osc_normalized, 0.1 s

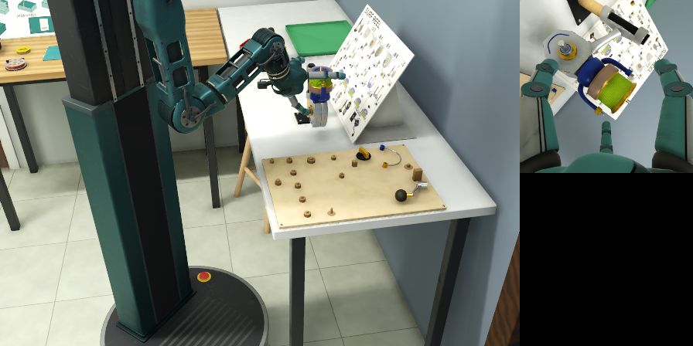R 210 419 188, 19 88 -44, 9 43 90, 148, tips 0 -84 153, 73 42 153, -73 42 153. Base. Camera 910 -818 883, -48 66 -57, 82 57 -3

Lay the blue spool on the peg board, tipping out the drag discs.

[0.003, 0.010, 0.000, 0.000, 0.000, 0.000, -1.00, 0.000, 0.000, 0.000, 0.000, 0.000, 0.000, 0.000, 0.000, 0.000, 0.000, 0.000, 0.000]
